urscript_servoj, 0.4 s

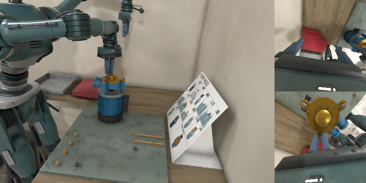R joints 100 -1 -96 84 -79 85 -52, 405 89 242, -1 -1 -100, -69 -72 1, 13. L joints -25 129 31 92 125 -88 20, 440 373 396, 0 0 -100, 0 -100 0, 110. Torso joints 468. Base. Camera 602 -899 553, -5 93 -38, 99 8 8
servoj([1.7429, -0.0148, -1.6804, 1.4720, -1.3837, 1.4873, -0.9083]) # right
rq_move(225) # right
servoj([-0.4416, 2.2580, 0.5364, 1.6019, 2.1812, -1.5428, 0.3562]) # left
rq_move(0) # left
set_torso([0.468])
set_base([0.000, 0.000, 0.0000])

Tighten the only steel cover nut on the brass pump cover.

servoj([1.7790, -0.0211, -1.7212, 1.4717, -1.3450, 1.4522, -0.0170]) # right
rq_move(238) # right
set_base([0.000, 0.000, 0.0002])
